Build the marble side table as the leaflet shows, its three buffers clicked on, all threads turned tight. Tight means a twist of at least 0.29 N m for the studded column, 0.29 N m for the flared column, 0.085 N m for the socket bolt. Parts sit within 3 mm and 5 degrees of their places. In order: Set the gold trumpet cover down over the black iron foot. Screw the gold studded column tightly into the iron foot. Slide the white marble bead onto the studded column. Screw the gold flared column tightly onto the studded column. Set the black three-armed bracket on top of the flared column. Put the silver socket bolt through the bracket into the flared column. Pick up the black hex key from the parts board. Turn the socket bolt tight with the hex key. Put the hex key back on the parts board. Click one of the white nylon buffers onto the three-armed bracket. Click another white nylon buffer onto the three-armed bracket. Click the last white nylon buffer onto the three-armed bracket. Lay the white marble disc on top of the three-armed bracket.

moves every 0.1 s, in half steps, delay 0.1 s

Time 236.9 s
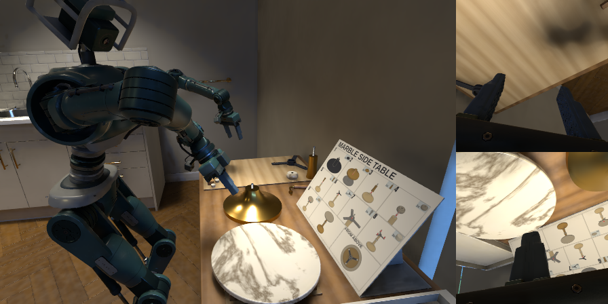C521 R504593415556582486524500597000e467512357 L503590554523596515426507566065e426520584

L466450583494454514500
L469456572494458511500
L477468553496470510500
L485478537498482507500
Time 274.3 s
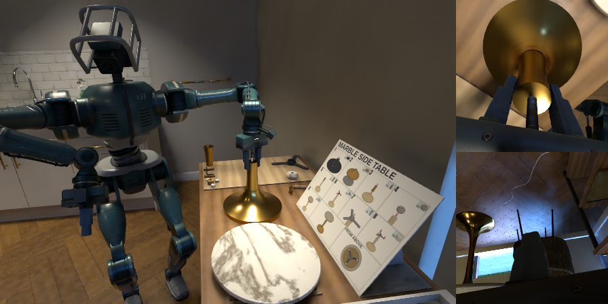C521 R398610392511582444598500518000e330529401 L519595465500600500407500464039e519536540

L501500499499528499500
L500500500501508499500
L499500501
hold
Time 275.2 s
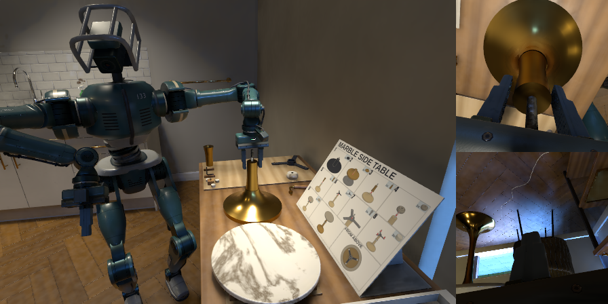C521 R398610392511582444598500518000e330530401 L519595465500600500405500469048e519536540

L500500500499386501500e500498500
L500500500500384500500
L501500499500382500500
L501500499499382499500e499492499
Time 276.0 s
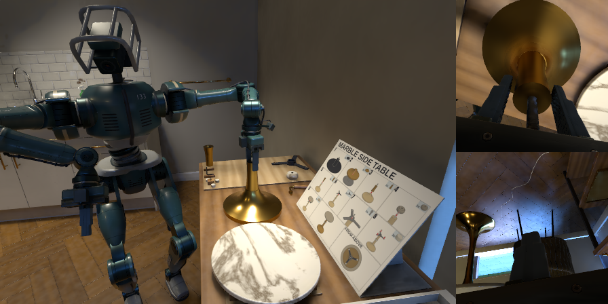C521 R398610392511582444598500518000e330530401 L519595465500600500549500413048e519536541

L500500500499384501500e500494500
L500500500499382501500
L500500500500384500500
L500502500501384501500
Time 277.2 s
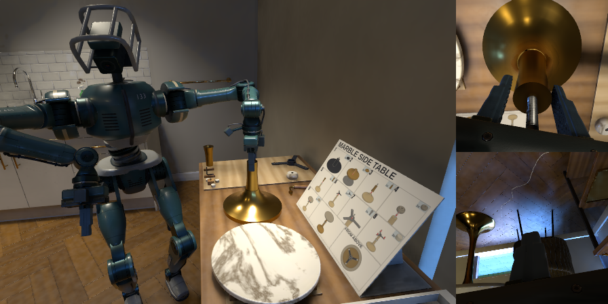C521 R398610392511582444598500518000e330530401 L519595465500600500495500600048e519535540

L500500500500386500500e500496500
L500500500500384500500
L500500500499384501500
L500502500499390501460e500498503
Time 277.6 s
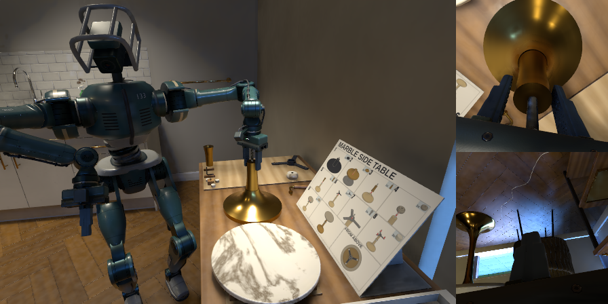C521 R398610392511582444598500518000e330530401 L519595465500600500419500559048e519535540

L500500500499430499460
L500498500499472499460
L500500500500492500460
hold
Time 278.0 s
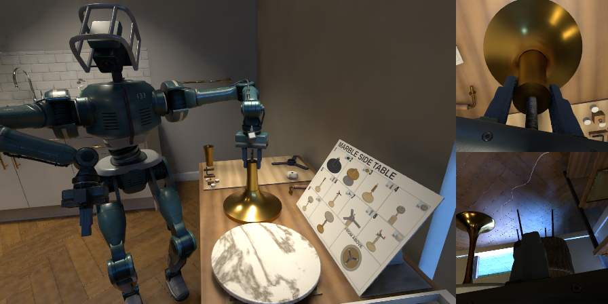C521 R398610392511582444598500518000e330529401 L519595465500600500404500529040e519534540

hold
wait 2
L500500500500546500500
L500500500500592500500
L500500500501608499500e500500500
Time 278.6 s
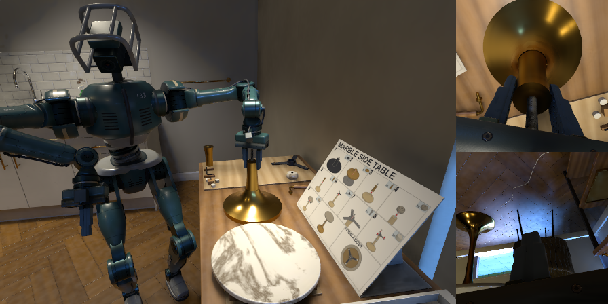C521 R398610392511582444598500518000e330529401 L519595465500600500420500560039e519535540

L500500500501608499500
L500500500501608499500
L500500500501606499500e500500500
L500500500501610499500
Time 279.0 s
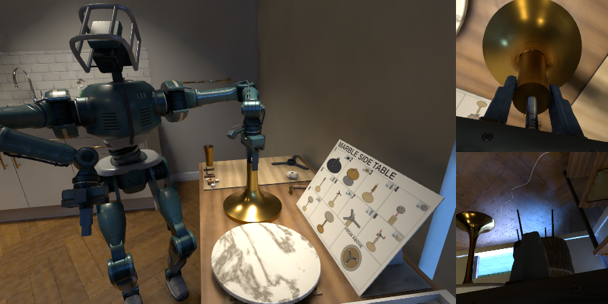C521 R398610392511582444598500518000e330529401 L519595465500600500490500599039e519535540

L500500500501608499500
L500500500501606499500e500498500
L500500500501608499500
L500500500501610499500
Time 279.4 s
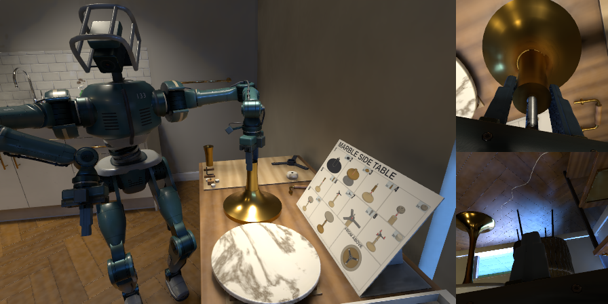C521 R398610392511582444598500518000e330529401 L519596465500600500566500575039e519535540

L500500500501608499500e500500500
L500500500501608499500
L500500500501610499500
L501500501501608499500e500498500
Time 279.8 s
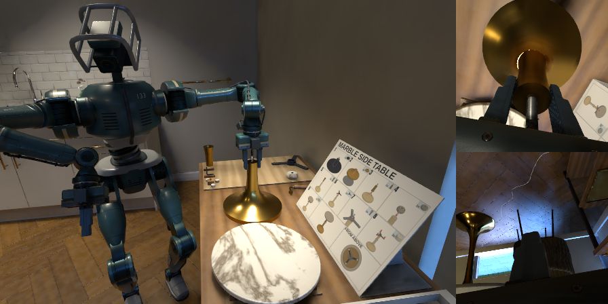C521 R398610392511582444598500518000e330529401 L519596465499600500600501501039e519536541

L501500501500606497500
L501500501500608497500
L501500501500608497500
L501500501500608497500e499494499
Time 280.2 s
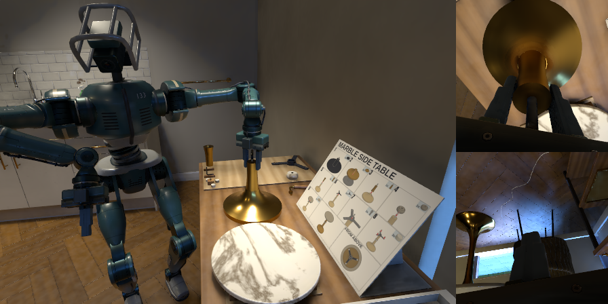C521 R398610392511582444598500518000e330529401 L519596466499600500570501429040e519536541

L500500500500492500500
hold
hold
hold
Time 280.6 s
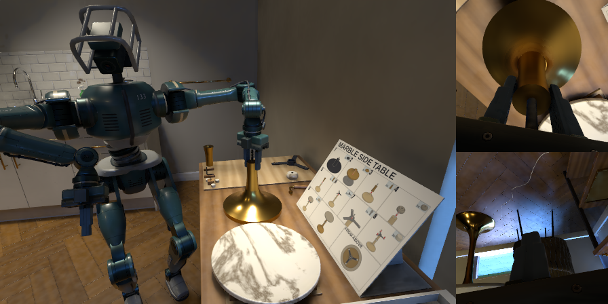C521 R398610392511582444598500518000e330530401 L519596466499600500572501431040e519535541

hold
L499500499500510500500
L499500499500522500500
L499500499500528500500
L499500499500526500500
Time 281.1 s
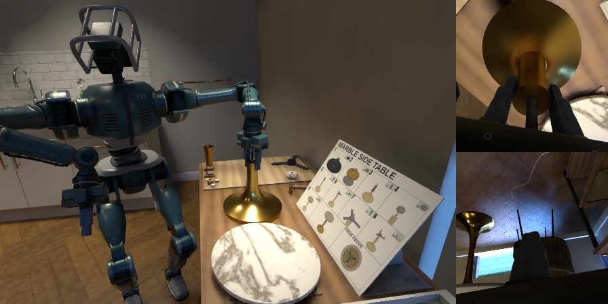C521 R398610392511582444598500518000e330530401 L519596466499600500565501424040e519536541

L500500500500516500500
L500500500
hold
hold
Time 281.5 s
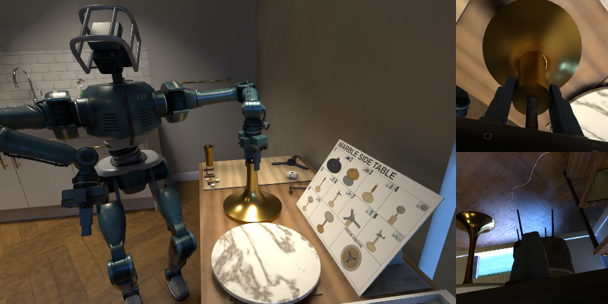C521 R398610392511582444598500518000e330530401 L519596466499600500558501419039e519536540

L500500500500512500500
L500500500500518500500
hold
hold
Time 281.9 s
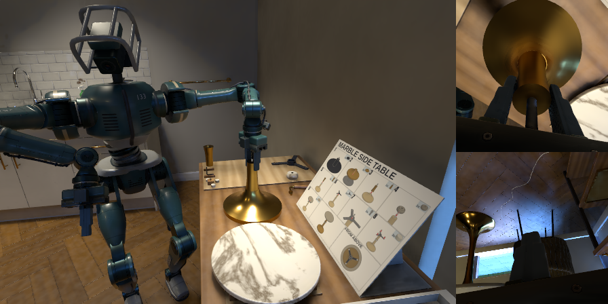C521 R398610392511582444598500518000e330530401 L519596466499600500553501415040e519536540

L500500500500504500524
hold
hold
hold
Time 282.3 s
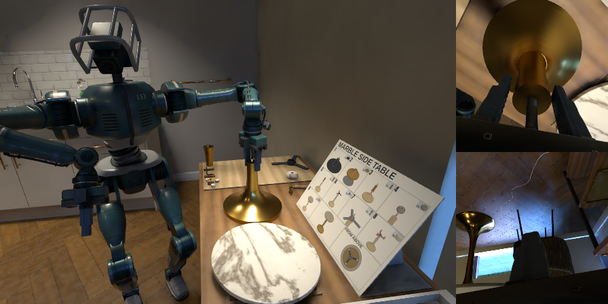C521 R398610392511582444598500518000e330530401 L519596465499600500552501414060e519536540

hold
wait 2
L500498500
L500494500
L504488504500496500500
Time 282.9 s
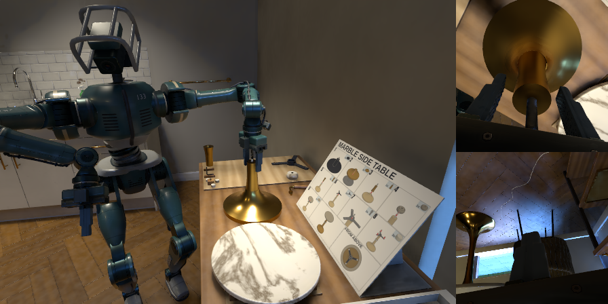C521 R398610392511582444598500518000e330530401 L519595466499600500551501414064e519536540

L511482514500488500500
L528482532500470500500
L543488547500450500515
L558504560500434500500
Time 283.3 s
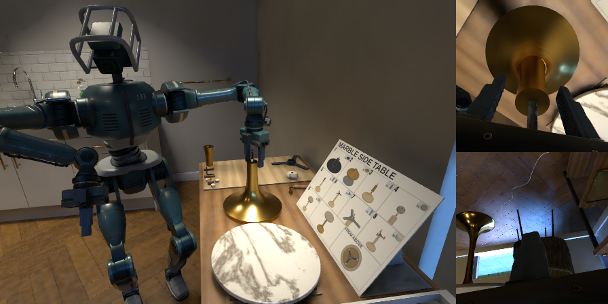C521 R398610392511582444598500518000e330530401 L523592470499600500565501424064e518536547

L565520570500426500500
L567534572500422500500
L567542572500420500500
L565548570501420499500
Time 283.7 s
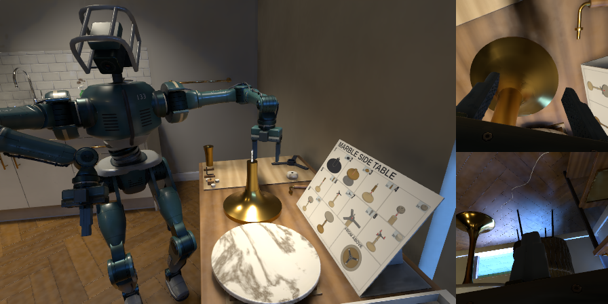C521 R398610392511582444598500518000e330530401 L537597486499600500596501472079e516540559

L564548572501420499500
L565548570500420500500
L565548570500420500500
L564546569500420500500
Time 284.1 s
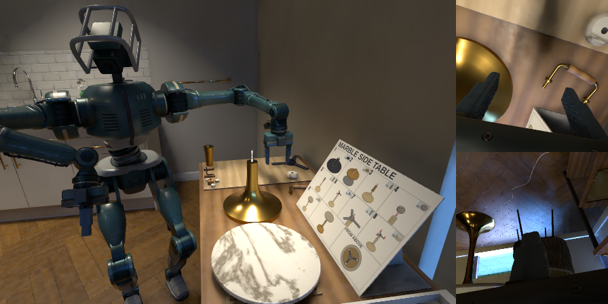C521 R398610392511582444598500518000e330530401 L552608501499600500594501533079e513543565

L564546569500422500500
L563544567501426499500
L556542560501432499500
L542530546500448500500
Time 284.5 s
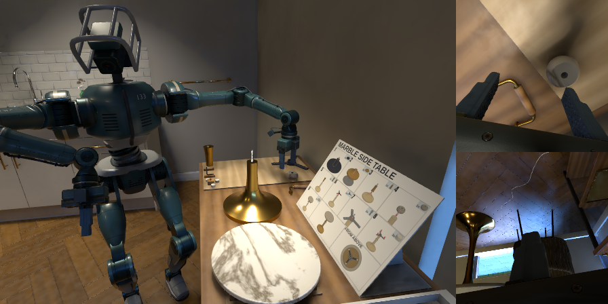C521 R398610392511582444598500518000e330530401 L566618516499600500560500580079e513544565

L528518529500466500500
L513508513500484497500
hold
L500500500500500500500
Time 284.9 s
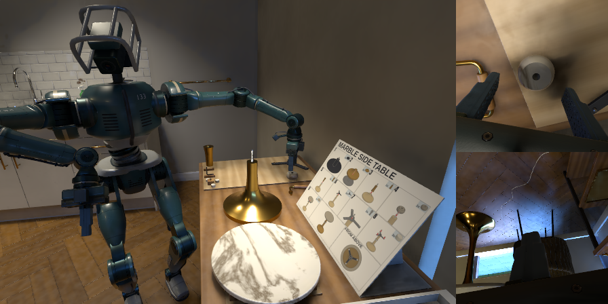C521 R398610392511582444598500518000e330530401 L571622522500600500540500591079e513544565

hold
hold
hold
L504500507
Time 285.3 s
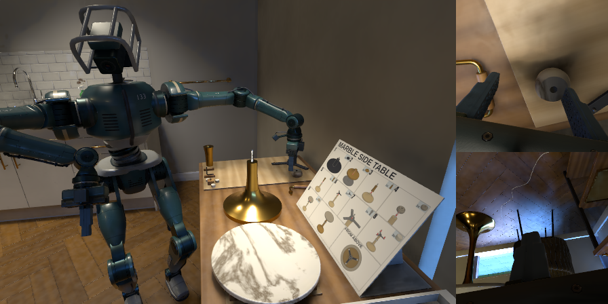C521 R398610392511582444598500518000e330530401 L571621522500600500540500591079e513544564

L510500513
L514498517
L515498519
L515498519
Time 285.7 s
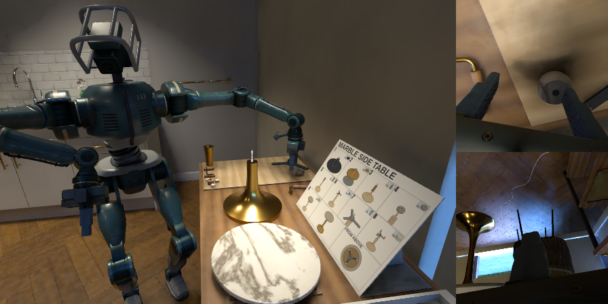C521 R398610392511582444598500518000e330530401 L573621525500600500541500591079e513544564

L514498514
L507500507
hold
L500500500
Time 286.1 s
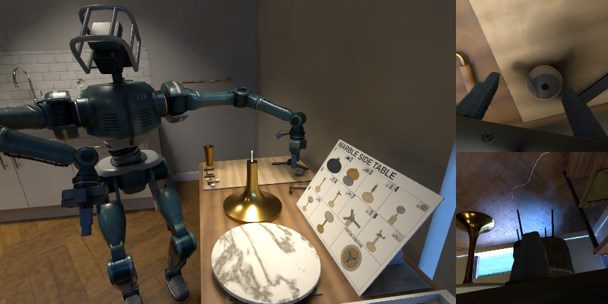C521 R398610392511582444598500518000e330530401 L576621527500600500541500591079e514544564

hold
L501500501
L504500504500492500500
L510500507500484500500
L515500513500478500500
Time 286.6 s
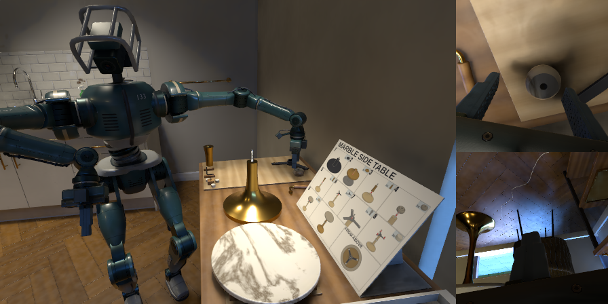C521 R398610392511582444598500518000e330530401 L577621528500600500535500594079e514544563

L518500516500474500500
L515500513500474500500
L513500510500480500500
L507500507500490500500
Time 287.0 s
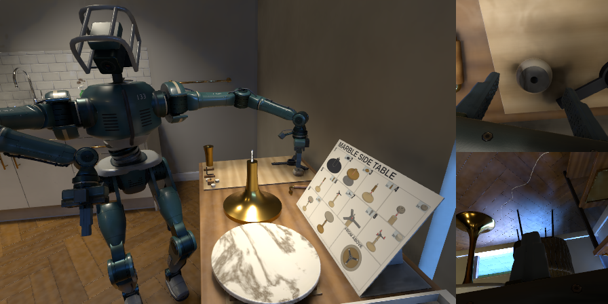C521 R398610392511582444598500518000e330530401 L580621531500600500517500598079e515545561

hold
hold
L501514499
L501532499
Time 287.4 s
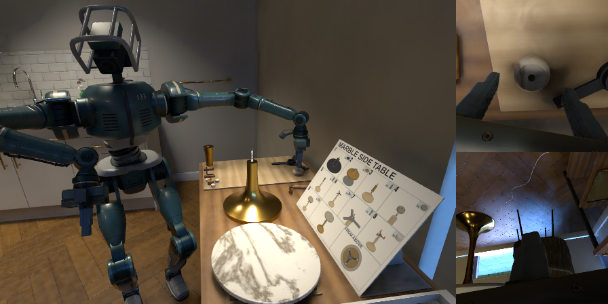C521 R398610392511582444598500518000e330530401 L580621531500600500516500599079e515545561

L501550499
L501558501
L500546500
L500526500
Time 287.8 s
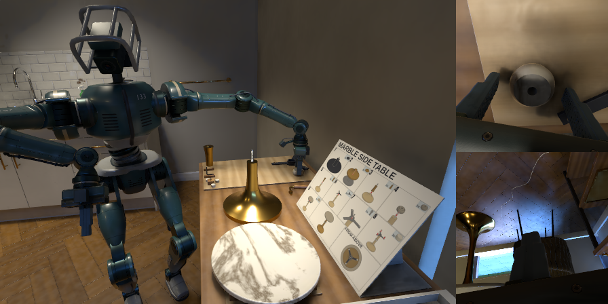C521 R398610392511582444598500518000e330530401 L581633531500600500516500599079e516549556

L500510500
hold
hold
L500500500500500500460
L500502500500500500460
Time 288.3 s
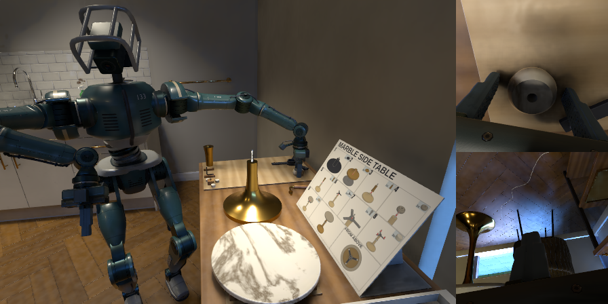C521 R398610392511582444598500518000e330530401 L581634531500600500516500599079e516549555

L500502500500500500460
L500500500500500500460
L500500500500500500460
L500500500500500500490
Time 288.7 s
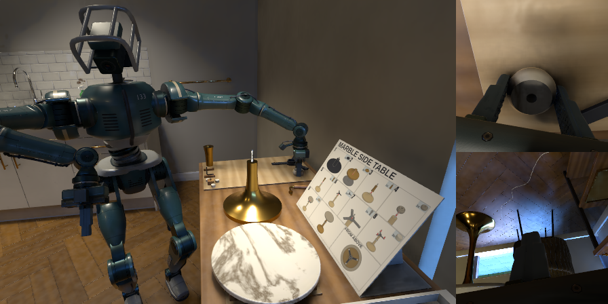C521 R398610392511582444598500518000e330530401 L581635531500600500516500599055e516549555

L500500500500500500490
L500500500500500500490
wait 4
L500490500
L497478497
L487462490
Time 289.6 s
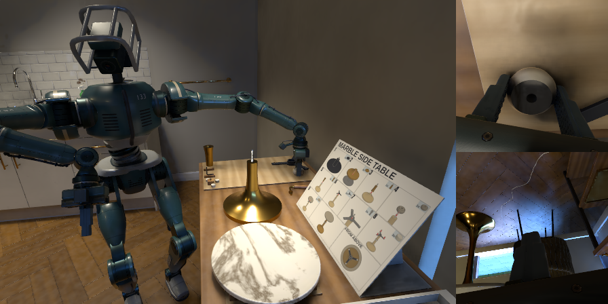C521 R398610392511582444598500518000e330530401 L581633531500600500516500599055e516549556

L476450478
L461444465
L447442454
L440440447
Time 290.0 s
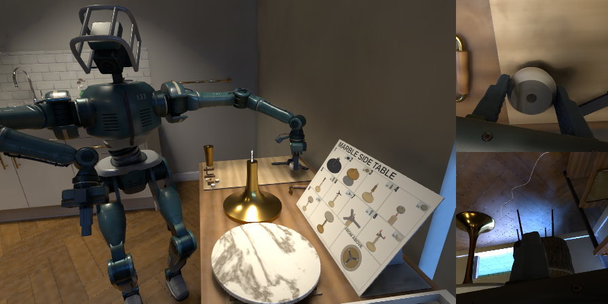C521 R398610392511582444598500518000e330530401 L572621524500600500517500599055e513544565

L439440445
L436442442
L436444442
L437442444
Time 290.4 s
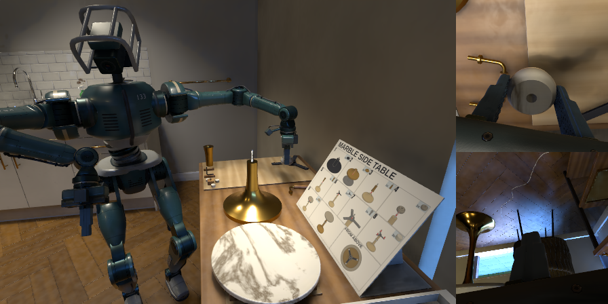C521 R398610392511582444598500518000e330530401 L558608511500600500516500599055e511543569

L437442444
L434442441
L436442442500500500500
L436442442
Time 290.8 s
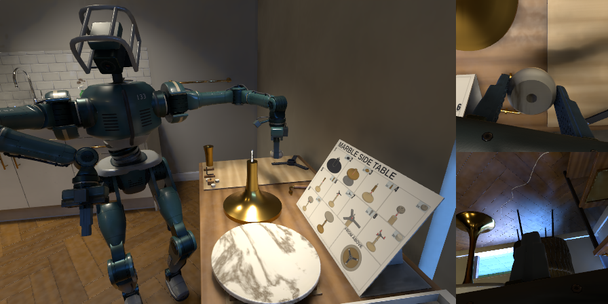C521 R398610392511582444598500518000e330530401 L544595499501600500516500599055e512542567

L437444444
Re501500501 L437442444e513484465
L437442444
L440444447
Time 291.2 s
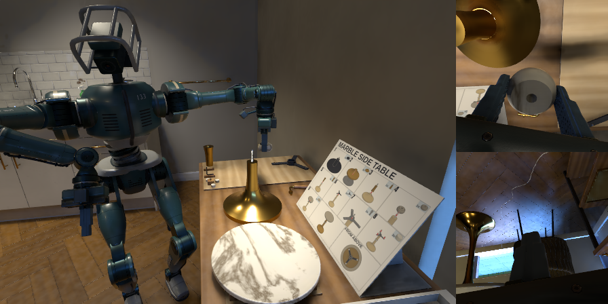C521 R398610392511582444598500518000e330530401 L530582486501600500516500599055e515539559

L446454452
L461464465
L473476478
L487488490
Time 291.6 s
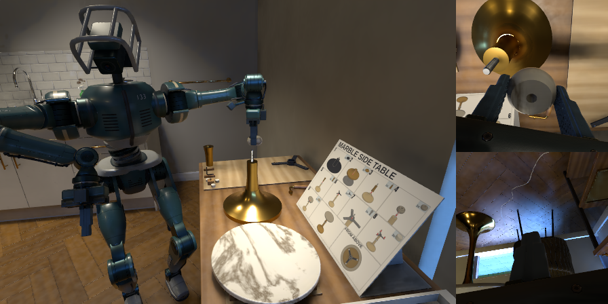C521 R398610392511582444598500518000e330530401 L521574479500600501516499599055e517536551

hold
hold
L500500500
L500500497
L497500489
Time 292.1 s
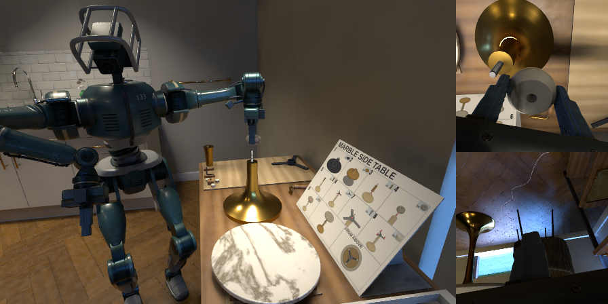C521 R398610392511582444598500518000e330530401 L520574478500600500516500599055e518536551

L496500479
L493500465
L491498453
L492500455
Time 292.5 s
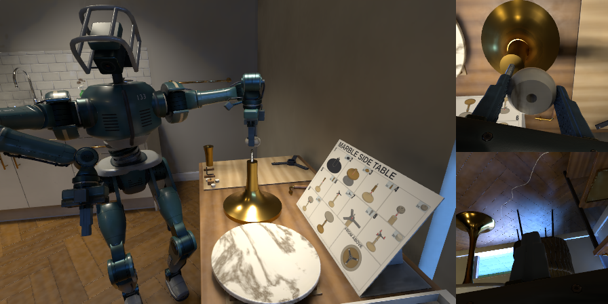C521 R398610392511582444598500518000e330530401 L519574471500600501516499599055e519535544

L495504466
L496508482
L497512491
L500510497
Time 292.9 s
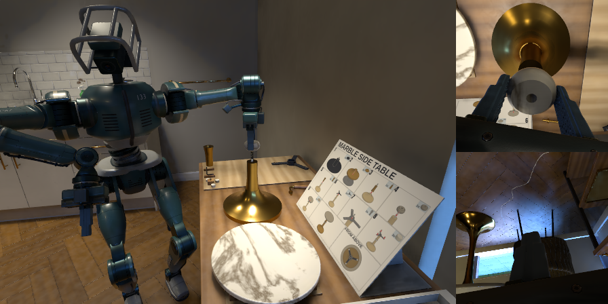C521 R398610392511582444598500518000e330530401 L518575466500600501516499599055e519535539

L500506500
L500504500
hold
hold
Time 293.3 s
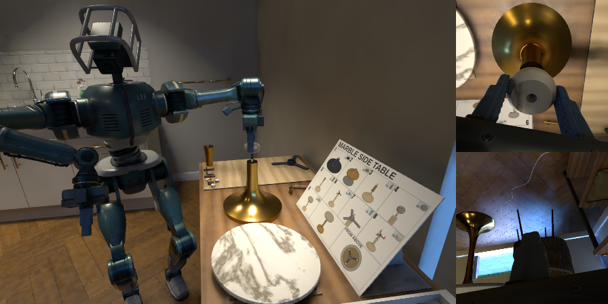C521 R398610392511582444598500518000e330530401 L518577465500600500516500599055e519535539

hold
L500504500
L500514500
L500526500e500500506
L500534500
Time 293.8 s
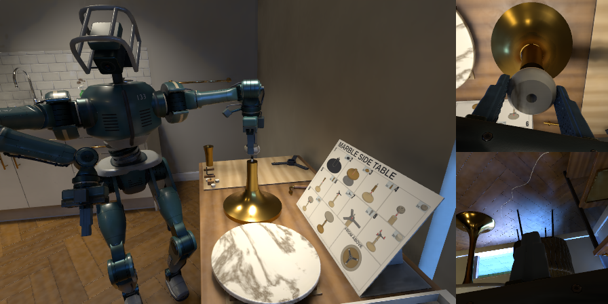C521 R398610392511582444598500518000e330530401 L518579465500600500516500599055e519536539

L499532501
L499528501
L500518500
L500508500
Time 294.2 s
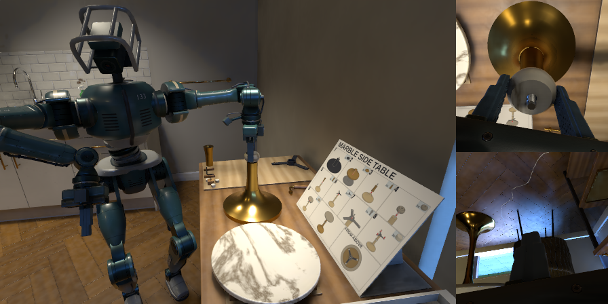C521 R398610392511582444598500518000e330530401 L518587465500600500516500599055e519537540

hold
L500496500500500500524
L500486500
L500470500
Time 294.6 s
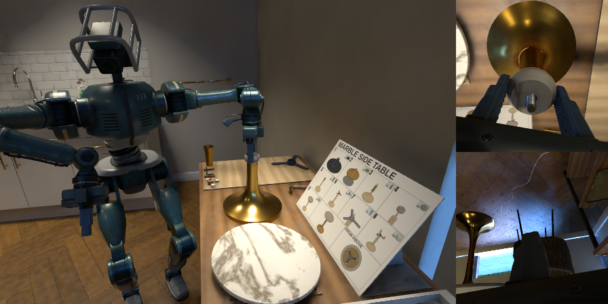C521 R398610392511582444598500518000e330530401 L518586465500600500516500599055e519537540

L500450503500498500500
L498438510500496500523
L494442528
L492456549500496500500
